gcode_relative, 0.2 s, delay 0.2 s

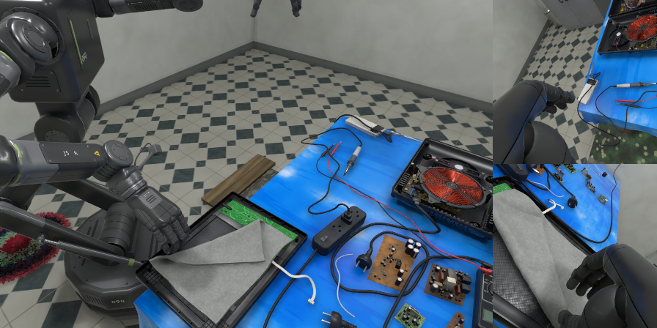R 310 -439 77, 14 -12 -98, 76 -62 18, 26, tips 15 26 124, 21 67 125, 4 67 125, -13 68 122, -28 70 109. L 600 -3 447, -1 0 -100, -100 0 1, 96, tips 15 12 123, 21 -106 124, 4 -106 125, -13 -107 122, -28 -104 102. Camera 428 -914 667, 8 77 -63, 99 -10 0

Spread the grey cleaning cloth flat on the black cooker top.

T1 G91 G1 X43.5 Y-7.4 Z-4.5 A0.8 B1.0 C-1.9 S26.8
T2 G91 G1 X0.4 Y-0.3 Z-0.2
